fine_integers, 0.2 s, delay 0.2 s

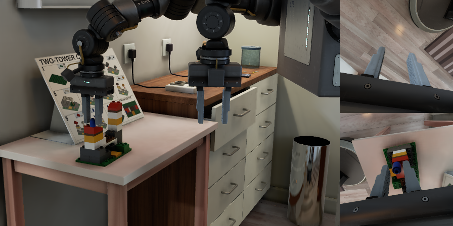R 664 -49 130, 0 0 -100, 91 -42 0, 25. L 369 192 197, 0 0 -100, -100 2 0, 41. Base. Camera 500 1151 441, -4 -97 -24, -100 4 1
66359,-4921,13014,26431,16946,17,2501,36880,19166,19695,21999,-22427,15,4131,0,0,0

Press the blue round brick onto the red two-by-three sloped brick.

64499,-3878,17942,26433,16938,18,6001,36899,19132,19674,22000,-22426,6,4131,1,0,-1
